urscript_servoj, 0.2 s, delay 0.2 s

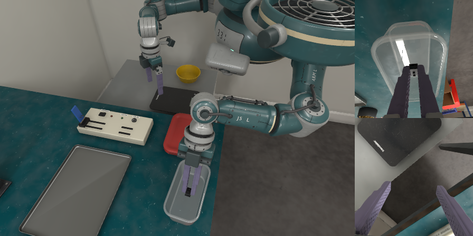R joints 79 34 -76 100 -97 100 -116, 348 -127 52, 0 0 -100, 0 100 0, 80. L joints 72 44 -69 86 53 -92 77, 463 292 47, 32 27 -91, -64 77 0, 12. Torso joints 410. Camera 610 494 600, -33 -58 -74, -86 52 -2
servoj([1.3824, 0.5956, -1.3207, 1.7479, -1.7007, 1.7380, -2.0202]) # right
rq_move(0) # right
servoj([1.2620, 0.7700, -1.1999, 1.5010, 0.9174, -1.6101, 1.3371]) # left
rq_move(216) # left
set_torso([0.410])

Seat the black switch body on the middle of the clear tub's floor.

servoj([1.2012, 0.7621, -1.2148, 1.4819, 0.8783, -1.5442, 1.3535]) # left
rq_move(223) # left
